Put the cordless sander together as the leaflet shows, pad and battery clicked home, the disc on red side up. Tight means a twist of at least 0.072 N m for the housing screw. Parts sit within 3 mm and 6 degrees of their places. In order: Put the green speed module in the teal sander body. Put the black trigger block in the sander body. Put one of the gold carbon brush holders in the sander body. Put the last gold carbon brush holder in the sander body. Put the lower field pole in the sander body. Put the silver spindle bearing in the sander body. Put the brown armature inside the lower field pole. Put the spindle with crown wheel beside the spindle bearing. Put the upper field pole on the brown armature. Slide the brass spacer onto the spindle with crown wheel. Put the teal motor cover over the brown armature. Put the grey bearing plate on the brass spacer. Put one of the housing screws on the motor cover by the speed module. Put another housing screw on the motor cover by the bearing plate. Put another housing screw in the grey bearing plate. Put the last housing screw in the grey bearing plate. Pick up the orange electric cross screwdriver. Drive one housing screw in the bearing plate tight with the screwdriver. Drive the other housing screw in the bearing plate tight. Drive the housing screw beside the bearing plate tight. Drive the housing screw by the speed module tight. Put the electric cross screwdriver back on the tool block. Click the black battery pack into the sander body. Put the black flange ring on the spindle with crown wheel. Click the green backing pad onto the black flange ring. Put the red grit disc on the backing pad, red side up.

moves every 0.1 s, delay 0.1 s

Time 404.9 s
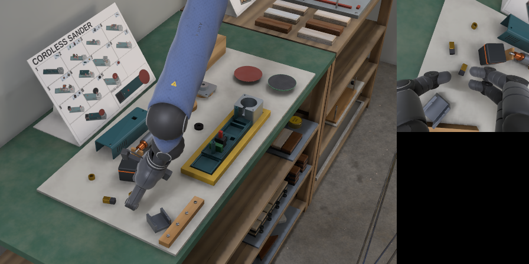C539 R459770526464587532531479593033t500467659i515522660m485522660e517625577

Rt500505500
Rt500505500m500499500
Rt500504499i500499499m500499499
Rt500509496i500494497m500494497
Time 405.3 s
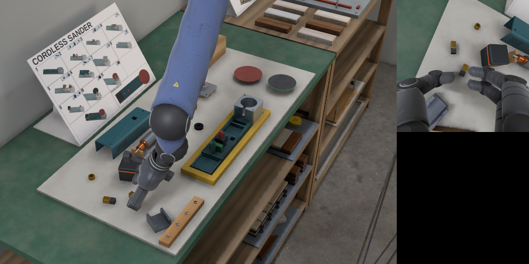C539 R459771527462587531528479594023t500474658i515520660m485520660e517627580

Rt500502500i500499500m500499500
R501498500t500506498i500496498m500495498
Rt500500502i500503501m500503501
Ri500503501m500503501
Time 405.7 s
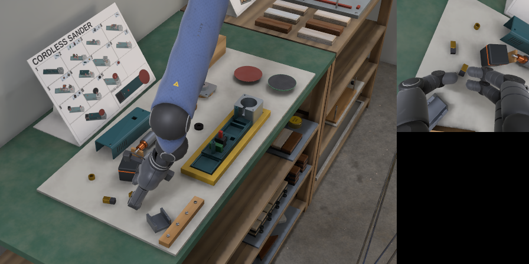C539 R459771527462587531529479594014t500480657i515516658m485516658e517627580

hold
hold
R499505501501500501500
R497512502502499501500e502520497
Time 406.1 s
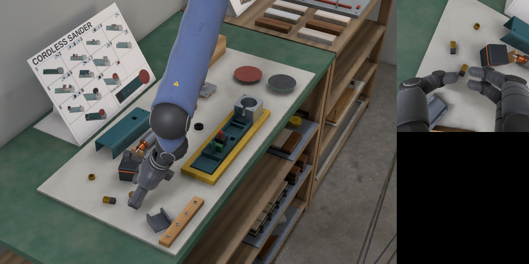C539 R459772527461587531529479593018t500479658i515519660m485520660e518628580

R497517502503499501500e504531502
R497516503e504528502
R498509503502500501500
R499501500
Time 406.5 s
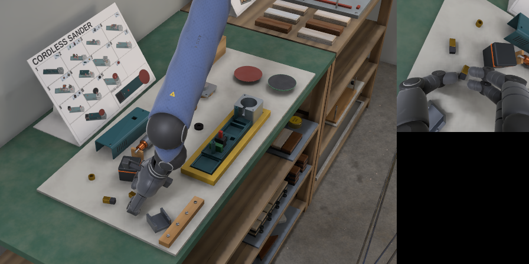C539 R457778529461586533528477593018t500479658i515520660m485520660e519636581

hold
hold
R501499499
R499501501
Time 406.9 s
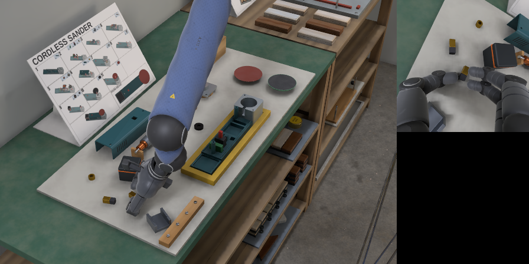C539 R457778528460585534528476593018t500479658i515520660m485520660e519637580

R498502502
R498503502
R499502501
R500502500
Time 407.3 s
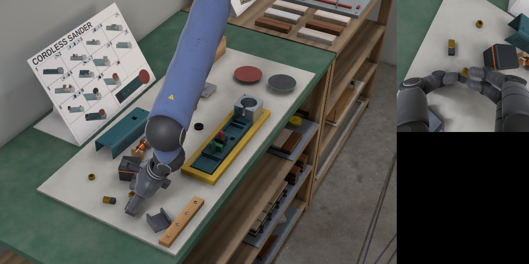C539 R456779529460585534528476593018t500479658i515520660m485520660e519637580

R500501500
R501501499
R501501499
R501501499
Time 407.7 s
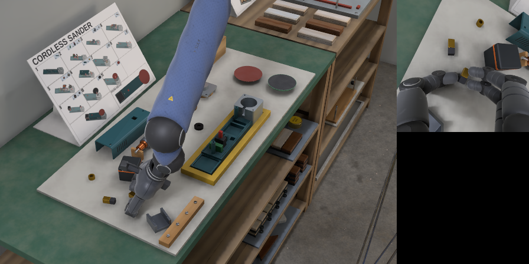C539 R456780529460585534528476593018t500479658i515520660m485520660e519638580

R501499499
hold
hold
Rt500499501
hold
hold
R500498499
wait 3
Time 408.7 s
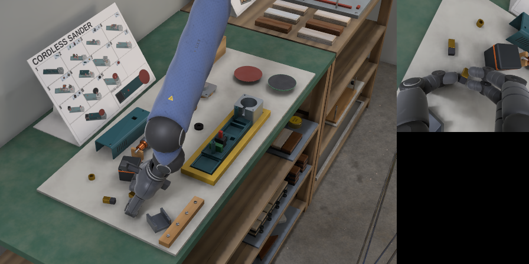C539 R456780529460585534528476593019t500478659i515520660m485520660e519638580

Rt500505500i500496501m500495501
hold
Rt500505500i500495500m500495500
Rt500504500i500494500m500494500
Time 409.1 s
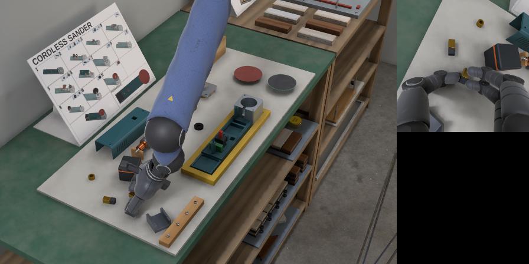C539 R456780529460585534528476593011t500483659i515516661m485516661e519638580

Rt500503500i500494500m500494500
Rt500498500i500495500m500500499
Rt500498499i500494500m500500499
Rt500502498i500499499m500497498
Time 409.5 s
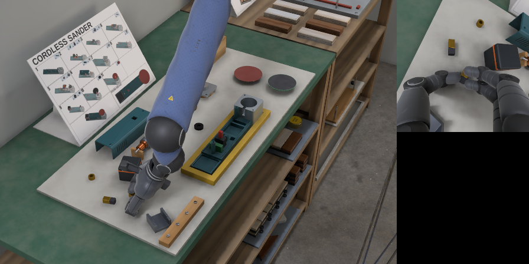C539 R456780529460585534528476593006t500483659i515510660m485514661e519638580

Rt500505497i500499498m500495498
Rt500505498
Rt500503499
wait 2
R501496499t500502499i500501501m500496498
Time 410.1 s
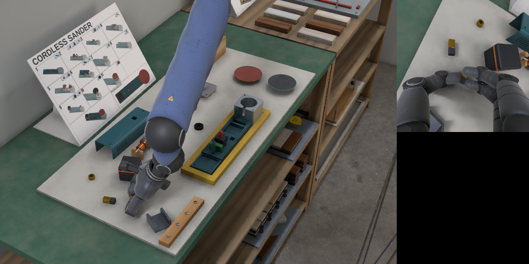C539 R456780529460585534528476593005t500484658i515508658m485514661e519638580

R501494499
R501490499
R502487500
R501485499
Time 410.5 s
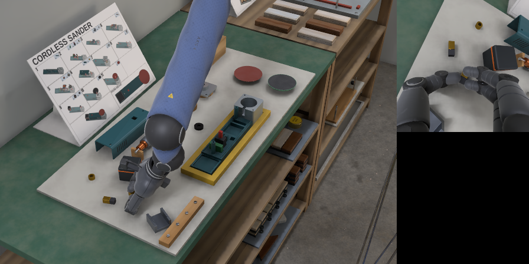C539 R456778529460585534528476593005t500484658i515509659m485514661e519637580

R501485499
R501490499
hold
hold
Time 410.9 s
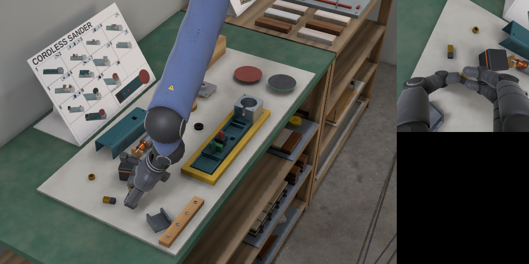C539 R456773530460585534528476593005t500484658i515509659m485514661e518633582

hold
R506499501495500495500
R511498503490500489500
R513498507484500482500
R515499508480500477500
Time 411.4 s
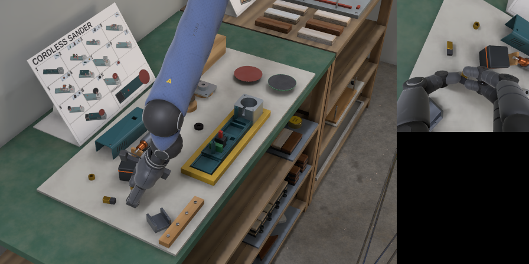C539 R458773530466590529527480594005t500484658i515509659m485514661e518632588

R515498509478500475500t500503499m500495498
R514498507477500475500i500499500
R513499506477500475500i500499499m500494497
R514500506477500474500t500504498
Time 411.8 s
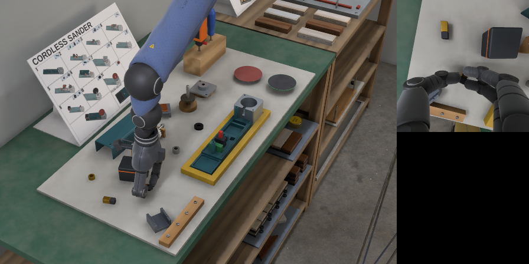C539 R464773533498600501523499597005t500484659i515509659m485514661e522634609

R516501507477500474500
R517501507478500476500i500499500
R514503506484500482500m500493497
R510505503490500489500
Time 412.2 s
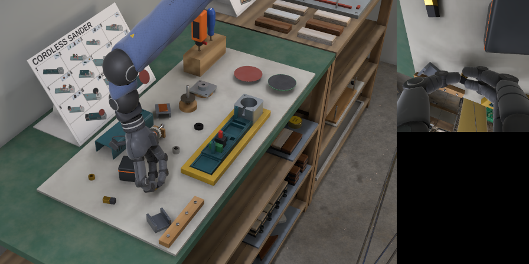C539 R472774535535588468528523593004t500484659i515508658m485514661e526645615

Rm500494497
R503501500499500498500t500502499i500501500m500495497
Ri500502501
hold
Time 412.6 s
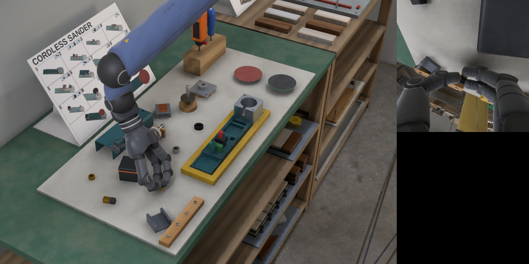C539 R474775536541584463529526592004t500484659i515508659m485514661e526648613

hold
hold
hold
R501500498
R501501498
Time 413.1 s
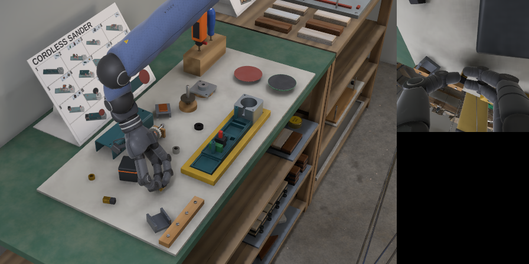C539 R474775536541584463529526592005t500484659i515509659m485514661e526648613

R502501499
R501501499
hold
R501500499
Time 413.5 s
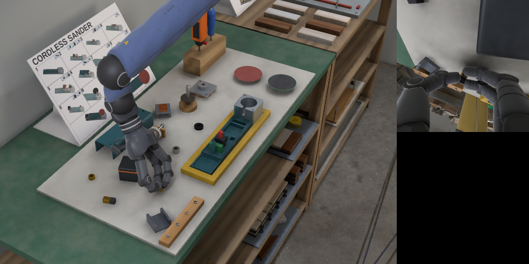C539 R474776536541584463529526592005t500484659i515509659m485514661e526648612

R502500499
R502501499
hold
R501500499
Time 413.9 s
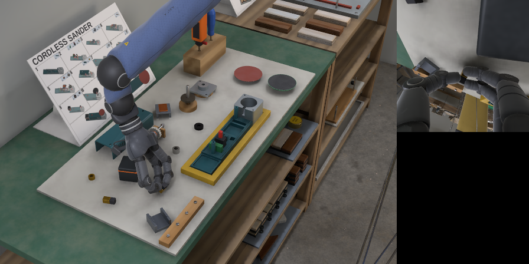C539 R474777536541584463529526592005t500484659i515509659m485514661e526649612

R501500499
R501500499
R501498499
hold
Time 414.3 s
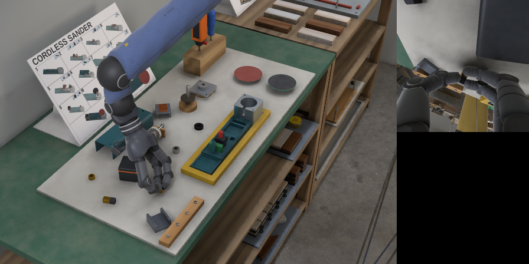C539 R474777536541584463529526592005t500484659i515509659m485514660e526649612

hold
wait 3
R501500500
R500500501
R499500501
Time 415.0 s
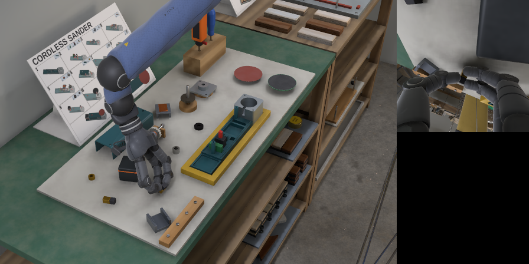C539 R474777536541584463529526592005t500484659i515509659m485514660e526649612

R499500501
R499500500
R499500501
R499500501m500496498
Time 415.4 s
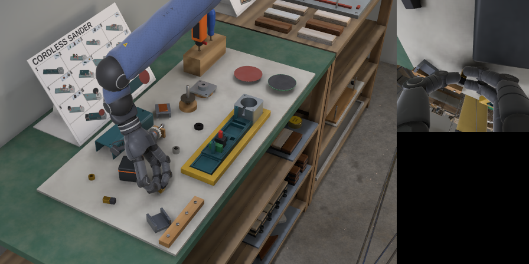C539 R473777536541584463529526592005t500484659i515509659m485513660e525649611

R499500501t500503499i500499500
R499500500
R499500501
hold
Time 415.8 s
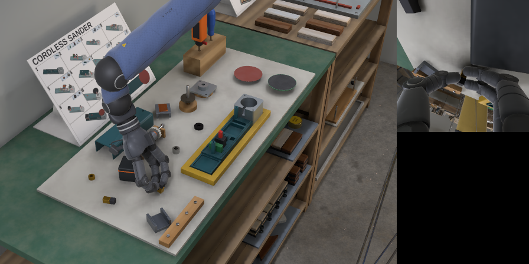C539 R472778537541584463529526592004t500484659i515509659m485513660e525649610

R500500501i500501500
hold
hold
R501499499
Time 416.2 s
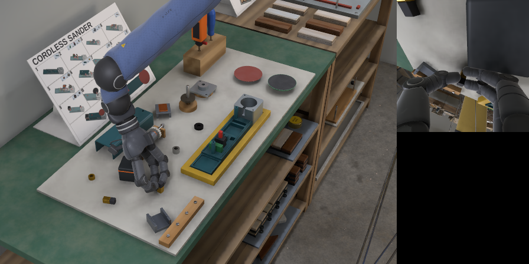C539 R471778538541584463529526592005t500484659i515509659m485513660e525649610

hold
Rt500502499m500497499
Rt500501500m500499500
Rt500499500i500501500m500501500
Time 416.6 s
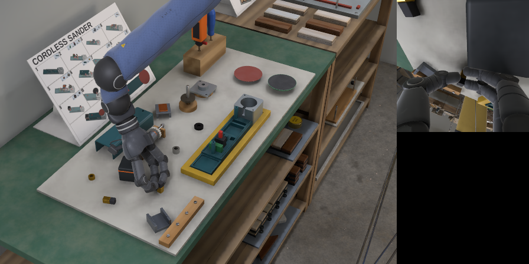C539 R471778538541584463529526592005t500484659i515509659m485513660e525649609

Rt500498500i500502500m500502500
Rt500496500i500504500m500504500
Rt500495500i500505500m500505500
Ri500508501
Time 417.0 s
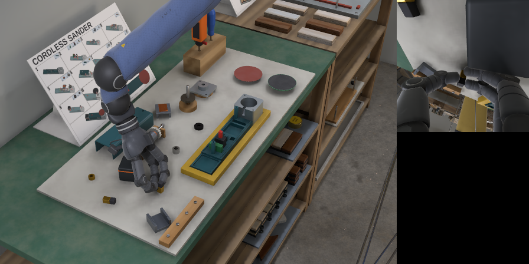C539 R471778538541584463529526592009t500482659i515511659m485515660e525649609

hold
Rt500500499
Ri500502500
hold
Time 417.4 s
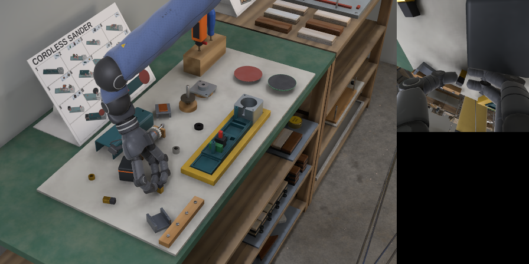C539 R471778538541584463529526592018t500478658i515519660m485519660e525649610

Ri500501500
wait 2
R500496499i500501500
R500493500
R498488502
R497486504
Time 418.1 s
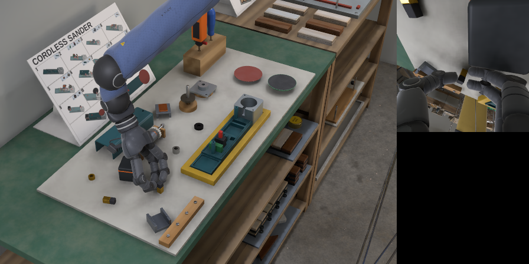C539 R471776538541584463529526592018t500478658i515520660m485519660e525647610

R496483504
R497483503
R496482503
R497484503
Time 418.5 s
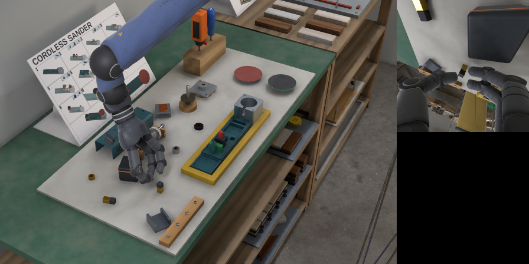C539 R468769540540584463529526592019t500478658i515520660m485519660e524643612

R499490502
hold
R501499499
hold
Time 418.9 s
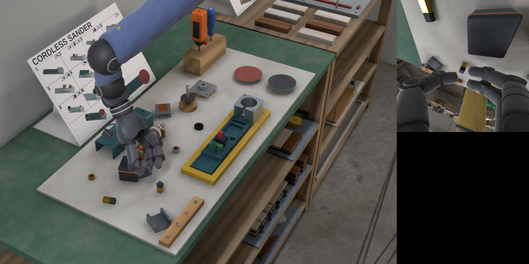C539 R468767541541584463529526592019t500478658i515520660m485519660e524642613

R500497498
R497492495502498503500
R492487491506496507500
R487487488510494513500
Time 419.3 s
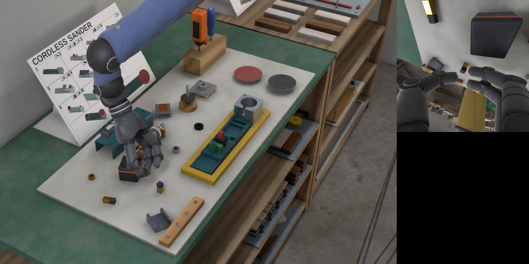C539 R466765540538587467526524593019t500478658i515520660m485519660e523638611

R486491485513492517500
R486494486513491519500
R486496486513490519500
R487497488513490520500
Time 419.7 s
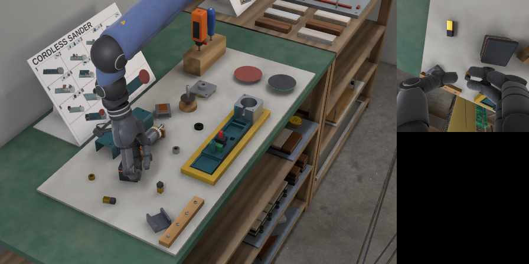C539 R459763535518598487509512599019t500478658i515520660m485519660e521629608

R488497487512490521500
R488498489511491521500
R489500489510491522500
R488501488509490522500
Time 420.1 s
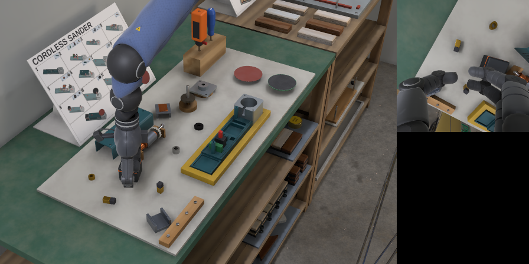C539 R453763532493600502496498600019t500478658i515520660m485519660e520623604

R487503487508490523500
R485507487507490523500
R485512487506491521500
R489516490504494515500
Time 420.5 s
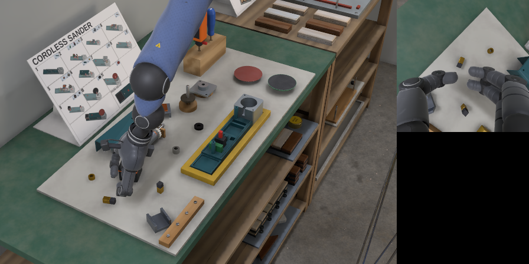C539 R446765527461592509484484597019t500478658i515520660m485519660e519621599

R495518494502497508500e501523495
R499513498e502521502
hold
hold
